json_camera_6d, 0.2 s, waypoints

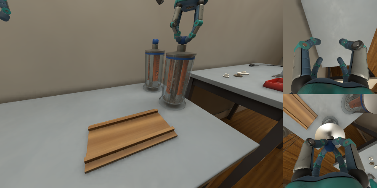R 134 -176 300, 0 88 47, 92 -18 35, 20, tips 0 -17 121, 17 0 121, 0 17 121, -17 0 122. L -376 -185 211, 1 88 47, 86 23 -45, 65, tips 0 40 123, 39 0 123, 0 -39 123, -39 0 123. Base. Head -18 28. Camera 231, 0 -88 -47
{"right": {"position": [0.134, -0.176, 0.300], "rotation": [-0.392, -0.429, 0.813, 0.920, -0.181, 0.348], "gripper": 0.020, "thumb": [0.000, -0.017, 0.121], "index": [0.017, 0.000, 0.121], "middle": [0.000, 0.017, 0.121], "ring": [-0.017, 0.000, 0.122]}, "left": {"position": [-0.376, -0.185, 0.211], "rotation": [0.503, -0.412, 0.760, 0.864, 0.231, -0.447], "gripper": 0.065, "thumb": [0.000, 0.040, 0.123], "index": [0.039, 0.000, 0.123], "middle": [0.000, -0.039, 0.123], "ring": [-0.039, 0.000, 0.123]}, "base": [0.000, 0.000, 0.000], "head": [-0.316, 0.489]}

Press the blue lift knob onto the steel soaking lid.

{"right": {"position": [0.133, -0.181, 0.297], "rotation": [-0.393, -0.431, 0.812, 0.920, -0.181, 0.348], "gripper": 0.005, "thumb": [0.000, 0.011, 0.101], "index": [-0.023, 0.000, 0.087], "middle": [0.000, -0.022, 0.087], "ring": [0.023, 0.000, 0.087]}, "left": {"position": [-0.376, -0.185, 0.210], "rotation": [0.503, -0.412, 0.760, 0.864, 0.232, -0.447], "gripper": 0.066, "thumb": [0.000, 0.040, 0.123], "index": [0.040, 0.000, 0.123], "middle": [0.000, -0.039, 0.123], "ring": [-0.039, 0.000, 0.123]}, "base": [0.000, 0.000, 0.000], "head": [-0.316, 0.489]}
